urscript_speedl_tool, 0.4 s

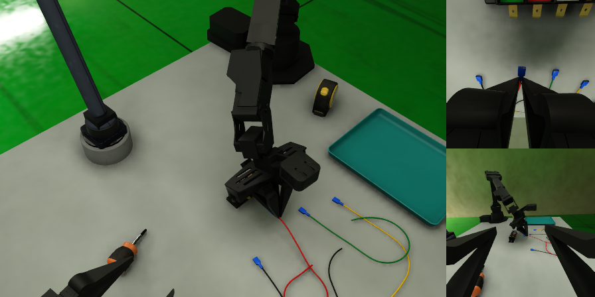R -90 516 241, 61 2 79, 79 2 -61, 66. L 100 678 448, 27 90 -33, 78 -1 62, 3. Camera 1568, 0 75 66, 100 0 0

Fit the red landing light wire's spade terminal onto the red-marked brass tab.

speedl(in_tool([0.000, 0.000, 0.000, 0.00, 0.00, 0.00]), a=5) # right
rq_move(0) # right
speedl(in_tool([0.063, 0.033, -0.019, -0.08, 0.01, -0.19]), a=5) # left
rq_move(255) # left
